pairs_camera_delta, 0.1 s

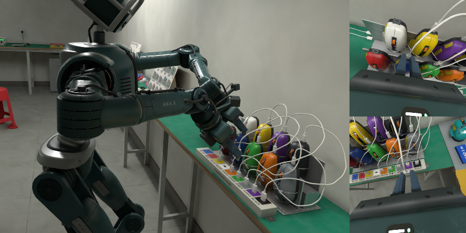R 170 99 880, 59 66 46, 36 29 -89, 15. L 248 43 1147, 63 64 45, 35 28 -89, 11. Base. Camera 1307, 7 -96 -28

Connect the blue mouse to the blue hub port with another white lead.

R: position x=+1 y=+1 z=+0 rotation rx=+0.0 ry=+0.0 rz=+0.1 grip=-15 | L: position x=-2 y=+11 z=+4 rotation rx=-0.1 ry=-0.2 rz=+1.1 grip=-11 | base forward=+0 left=+0 turn_left=+0.0
